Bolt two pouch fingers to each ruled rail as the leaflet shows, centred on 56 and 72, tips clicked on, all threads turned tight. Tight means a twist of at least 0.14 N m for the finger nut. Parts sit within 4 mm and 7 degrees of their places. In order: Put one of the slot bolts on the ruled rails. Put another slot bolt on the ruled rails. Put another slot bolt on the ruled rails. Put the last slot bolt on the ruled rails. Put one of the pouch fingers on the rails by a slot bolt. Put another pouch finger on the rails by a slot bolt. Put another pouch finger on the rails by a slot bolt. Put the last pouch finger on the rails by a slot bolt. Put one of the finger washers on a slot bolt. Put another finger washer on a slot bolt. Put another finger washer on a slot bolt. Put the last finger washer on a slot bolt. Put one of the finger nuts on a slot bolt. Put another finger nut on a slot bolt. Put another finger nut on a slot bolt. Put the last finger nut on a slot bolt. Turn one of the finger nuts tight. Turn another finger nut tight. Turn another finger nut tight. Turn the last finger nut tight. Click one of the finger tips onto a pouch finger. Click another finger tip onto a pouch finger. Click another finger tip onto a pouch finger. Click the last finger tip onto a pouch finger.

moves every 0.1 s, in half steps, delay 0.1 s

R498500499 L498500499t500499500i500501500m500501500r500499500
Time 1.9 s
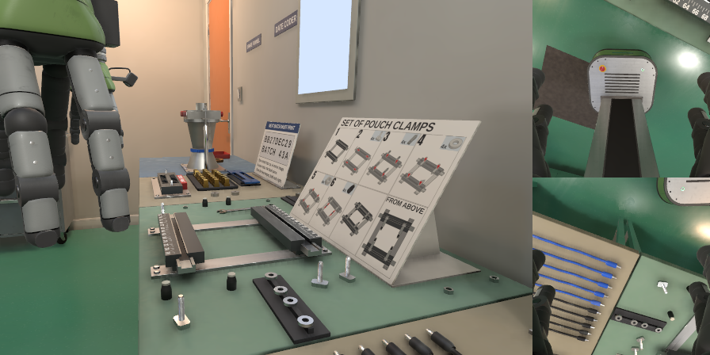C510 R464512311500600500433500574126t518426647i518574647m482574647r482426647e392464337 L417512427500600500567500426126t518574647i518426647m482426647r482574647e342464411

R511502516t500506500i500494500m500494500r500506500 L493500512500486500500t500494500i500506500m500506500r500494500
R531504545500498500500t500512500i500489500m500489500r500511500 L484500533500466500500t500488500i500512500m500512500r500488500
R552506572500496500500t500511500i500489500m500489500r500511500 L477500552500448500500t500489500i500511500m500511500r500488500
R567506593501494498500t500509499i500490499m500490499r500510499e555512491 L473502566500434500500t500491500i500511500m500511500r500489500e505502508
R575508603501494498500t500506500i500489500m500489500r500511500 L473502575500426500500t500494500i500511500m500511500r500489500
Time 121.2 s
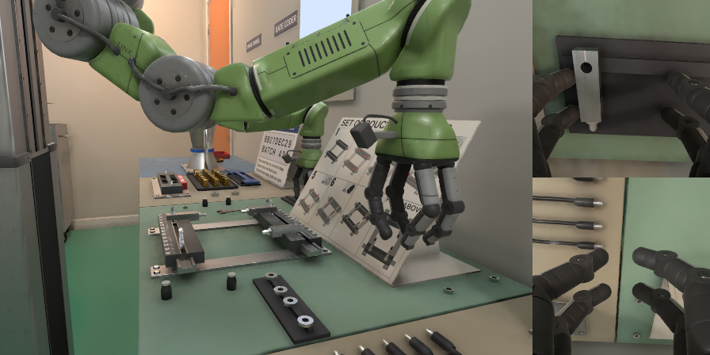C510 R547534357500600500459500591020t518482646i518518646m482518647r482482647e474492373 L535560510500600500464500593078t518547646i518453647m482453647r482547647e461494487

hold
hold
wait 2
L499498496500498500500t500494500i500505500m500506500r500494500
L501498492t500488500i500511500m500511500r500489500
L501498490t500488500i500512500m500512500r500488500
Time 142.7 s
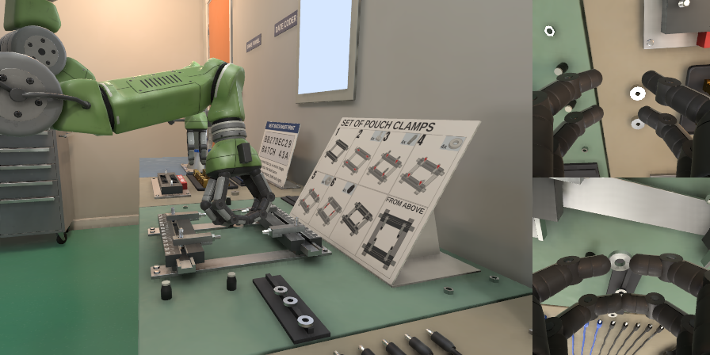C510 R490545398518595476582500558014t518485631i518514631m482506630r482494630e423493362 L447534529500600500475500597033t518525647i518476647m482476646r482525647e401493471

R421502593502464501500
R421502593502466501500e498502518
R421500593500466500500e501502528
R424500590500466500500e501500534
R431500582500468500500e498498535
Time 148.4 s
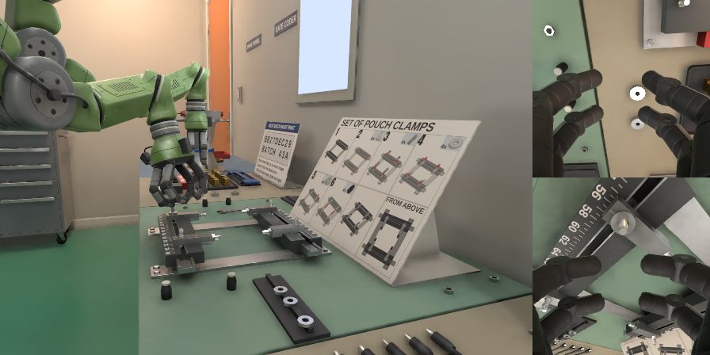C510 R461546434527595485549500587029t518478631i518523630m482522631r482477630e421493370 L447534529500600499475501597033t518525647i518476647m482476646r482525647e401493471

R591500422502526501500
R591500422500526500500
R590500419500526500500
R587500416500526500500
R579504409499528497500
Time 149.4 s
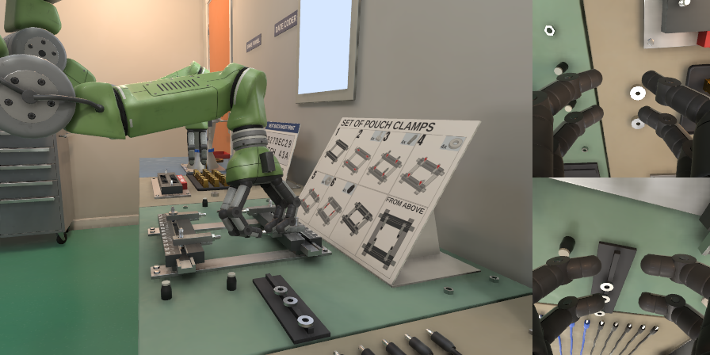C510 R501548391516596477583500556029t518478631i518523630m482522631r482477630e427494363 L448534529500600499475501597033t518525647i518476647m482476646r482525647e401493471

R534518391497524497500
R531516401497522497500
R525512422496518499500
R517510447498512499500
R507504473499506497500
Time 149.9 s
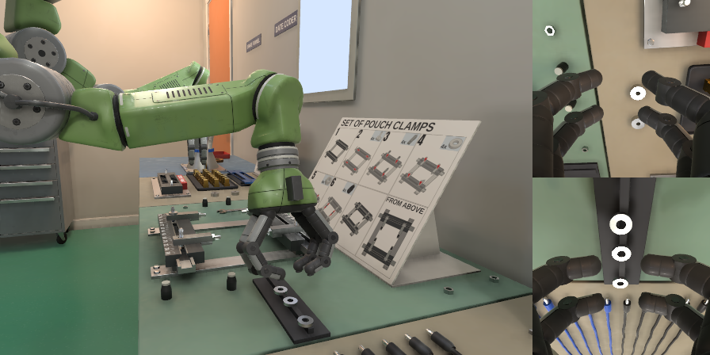C510 R510553364511595472593500537029t518478631i518523630m482522631r482477630e430495360 L448534529500600500475501597033t518525647i518476647m482476646r482525647e401493471

R501502490
hold
hold
R498498499
hold
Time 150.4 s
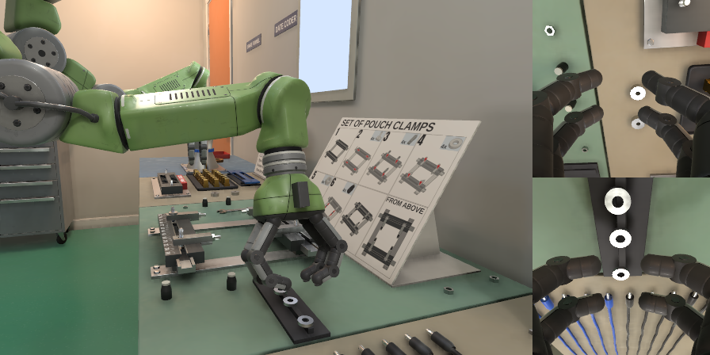C510 R512554359511595471594500533029t518478631i518523630m482522631r482477630e431496359 L447534529500600500475500597033t518525647i518476647m482476646r482525647e401493471

hold
hold
R497514501
R497530503
R497536501
R497528501500500500500
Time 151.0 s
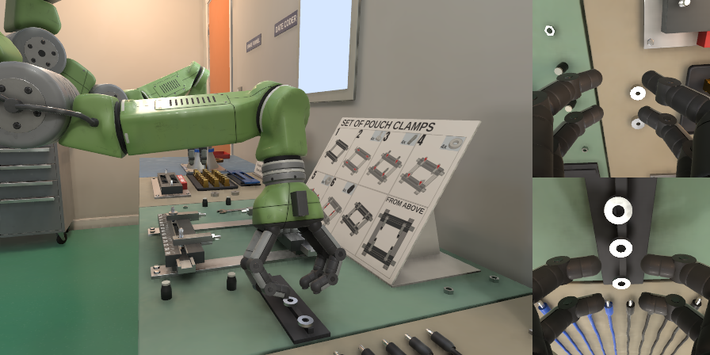C510 R512558359510595471594500533029t518478631i518523630m482522631r482477630e430496359 L447534529500600500475500597033t518525647i518476647m482476646r482525647e401493471

R498516499
hold
hold
hold
Rt500505500i500495500m500495500r500505500
hold
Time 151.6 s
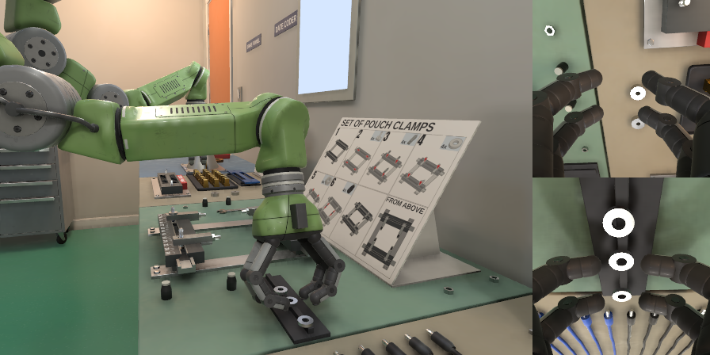C510 R512561359510595471594500533029t518478631i518523630m482522631r482477630e430497359 L448534529500600500475500597033t518525647i518476647m482476646r482525647e401493471

Rm500495500r500505500
Rt500503500i500495500m500495500r500505500
Ri500495500m500495500r500505500
Rt500502500i500495500m500495500r500505500
Rt500503500i500495500m500495500r500505500
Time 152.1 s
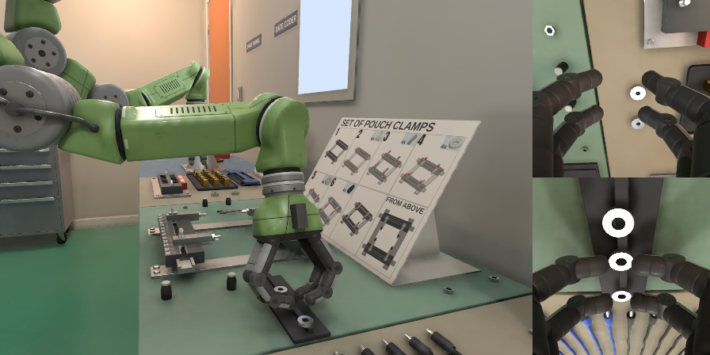C510 R512561359510595471594500533015t518484631i518515630m482514631r482485630e430497359 L448534529500600500475500597033t518525647i518476647m482476646r482525647e401493471

Rt500504500i500498500m500495500r500505500
Rt500499500i500501500m500495500r500505500
Rm500495500r500505500
Rm500495500r500505500
Rt500503499i500498499m500499499r500501499
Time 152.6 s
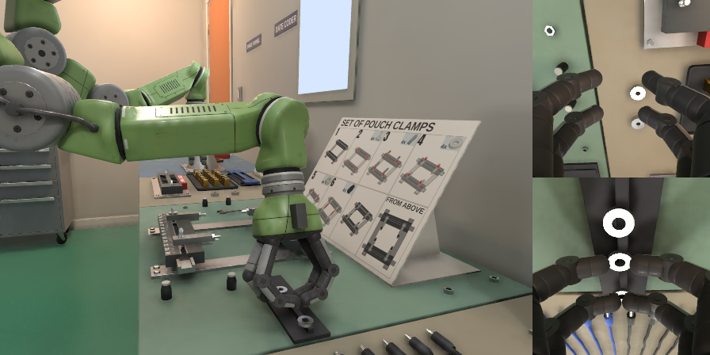C510 R512561359510595471594500533015t518484631i518515631m482508631r482492631e430497359 L447534529500600500475500597033t518525647i518476647m482476646r482525647e401493471

Rt500506498i500494497m500496497r500503497
Rt500506500i500495500m500497500r500503500
Rt500502499i500498499m500498499r500502499
Rt500503498i500494497m500495497r500505498
Rt500503497
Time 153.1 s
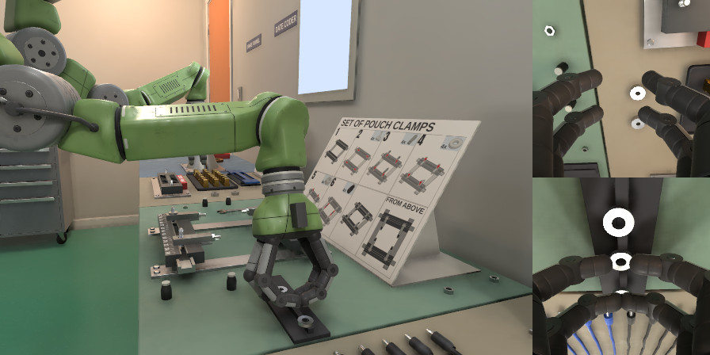C510 R512561359510595471594500533012t518486631i518515631m482506631r482493631e430497359 L447534529500600500475500597033t518525647i518476647m482476646r482525647e401493471

Rt500505498i500493497m500494497r500506497
hold
hold
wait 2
R498488499
R497466501
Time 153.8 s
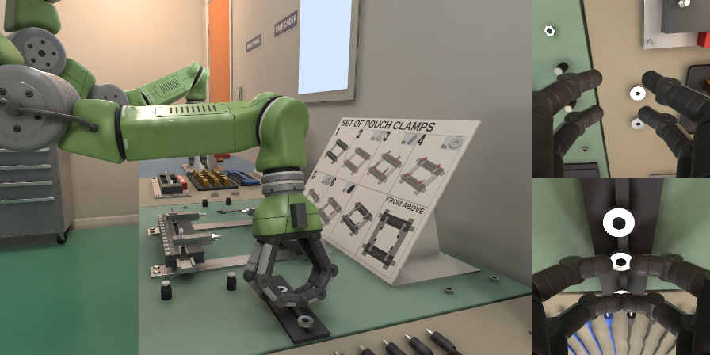C510 R512561359510595471594500533012t518486631i518515631m482506630r482494630e430497359 L447534529500600500475500597033t518525647i518476647m482476646r482525647e401493471

R478452520502488501500
R446458551504470501500
R421470574501456503500
R411476585501452503500
R408478586501450503500
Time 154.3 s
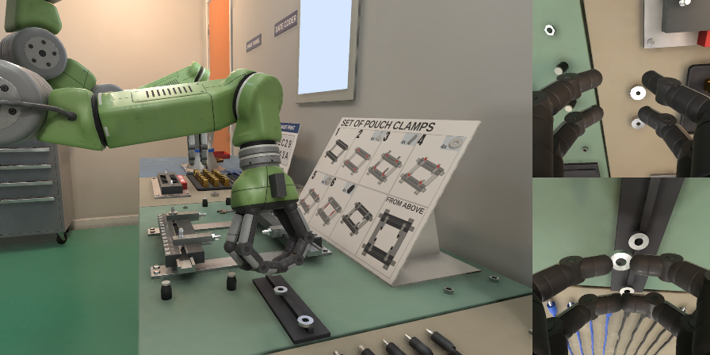C510 R503552369515595474587500550012t518486631i518515631m482506630r482494630e421495358 L448534529500600500475500597033t518525647i518476647m482476646r482525647e401493471

R407480588502448501500
R410482587500450500500
R414482582500452500500
R424484571500460500500
R441488553500470500500
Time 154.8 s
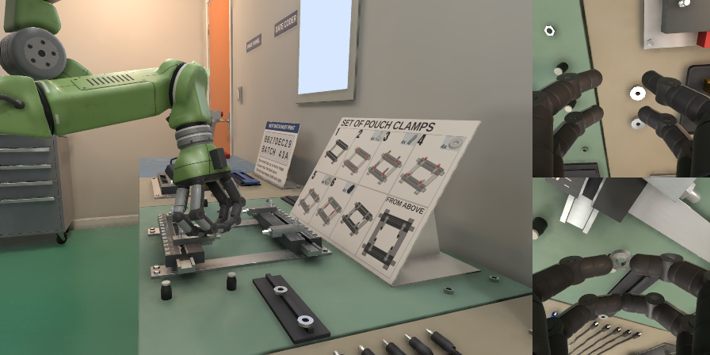C510 R480547392525595483557500582012t518486631i518515631m482506630r482494630e409493349 L448534529500600500475500597033t518525647i518476647m482476646r482525647e401493471

R463492533500480500500
hold
hold
R498500499
R498500499
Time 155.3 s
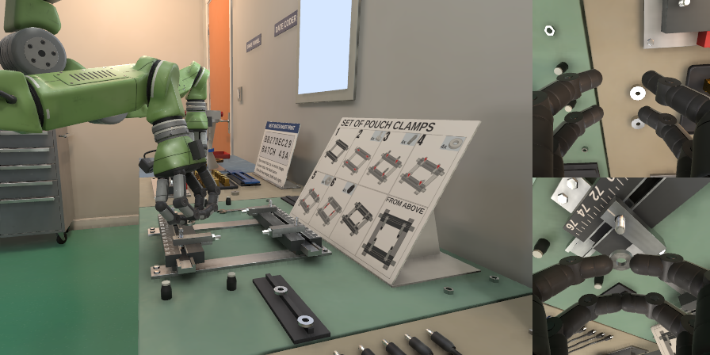C510 R472545400528595486543500590012t518486631i518515631m482506630r482494630e409492346 L448534529500600500475500597033t518525647i518476647m482476646r482525647e401493471

hold
hold
R485504505
R473508512499500502500
R471508511
R478504507
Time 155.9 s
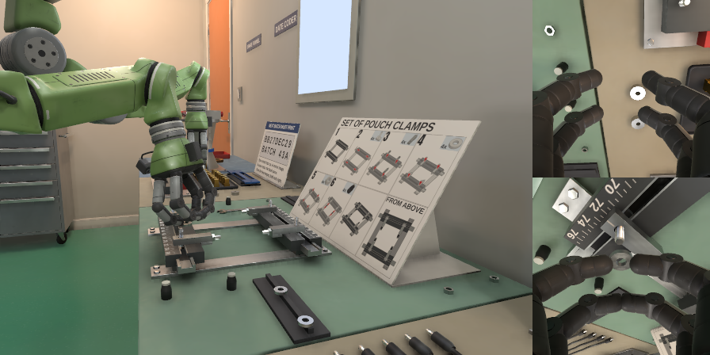C510 R469546401528595486544500590012t518486631i518515631m482506630r482494630e409492346 L448534529500600500475500597033t518525647i518476647m482476646r482525647e401493471

hold
R496500499
R501504496
R506508494
R504510495
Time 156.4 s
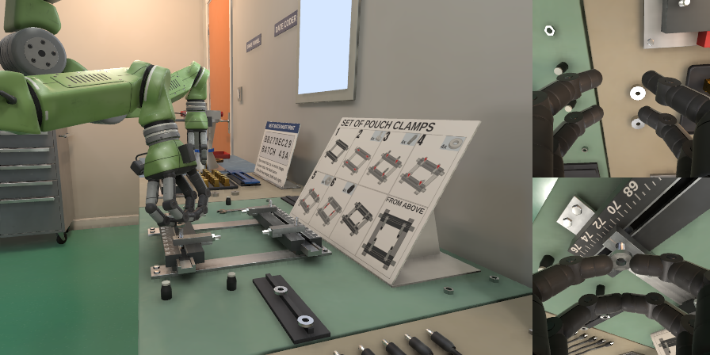C510 R467547402527595486543501590012t518486631i518515631m482506630r482494630e410492345 L448534529500600500475500597033t518525647i518476647m482476646r482525647e401493471

R501508498
R498504499
hold
hold
R499510497
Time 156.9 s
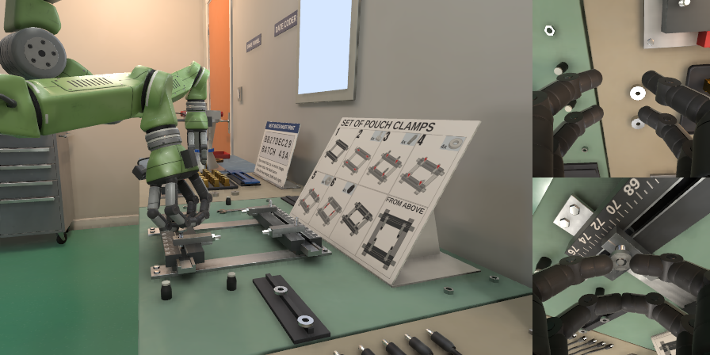C510 R468549402527595486543501590012t518486631i518515631m482506630r482494630e409492345 L448534529500600500475500597033t518525647i518476647m482476646r482525647e401493471

R499518497
R499514497
R498504499
hold
hold
Rt500503498i500494497m500496498r500504498
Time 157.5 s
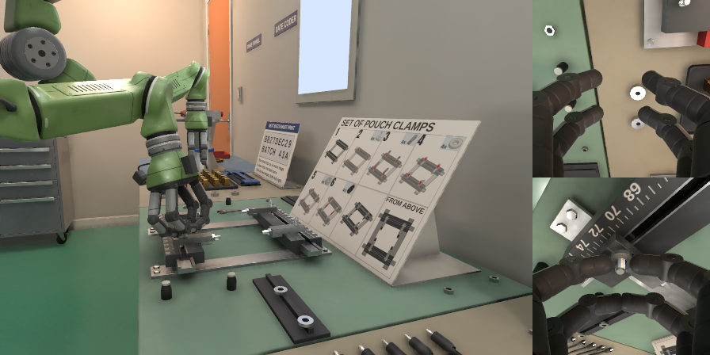C510 R468551402527595486544501590012t518486631i518515631m482506630r482494630e409493345 L448534529500600500475500597033t518525647i518476647m482476646r482525647e401493471

Rt500501499i500498499m500498499r500502499
Rt500499500i500501500m500501500r500499500
Rt500498500i500502500m500501500r500499500
Rt500497500i500503500m500502500r500498500
Rt500495500i500506500m500510500r500490500
Rt500491500i500510500m500515500r500485500
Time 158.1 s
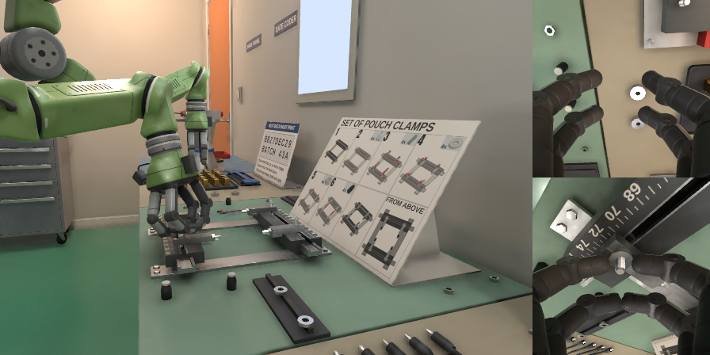C510 R468551402527595486543501590017t518484631i518517631m482508631r482492631e409493345 L448534529500600500475500597033t518525647i518476647m482476646r482525647e401493471

Rt500494499i500507499
Ri500503499
Ri500499500
Ri500499500
Ri500499500
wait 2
R499496497
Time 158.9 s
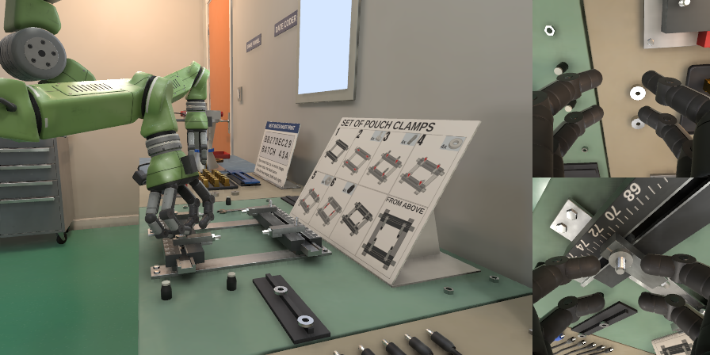C510 R468551402527595486543501590030t518477630i518523631m482522631r482477631e409493345 L448534529500600500475500597033t518525647i518476647m482476646r482525647e401493471

R499482497
R506468494500502500500
R536470477500512500500
R570482457502524501500
R592494443501530503500
